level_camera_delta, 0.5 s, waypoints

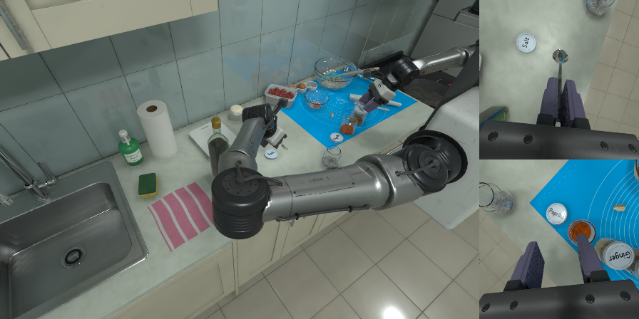R 516 649 880, -50 86 2, 4 0 100, 46. L 118 614 632, 40 85 35, 65 0 -76, 8. Base. Camera 1756, -1 75 67, 100 1 0

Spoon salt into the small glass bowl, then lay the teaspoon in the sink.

R499500499500500500500 L499500499500500500492 B500608501
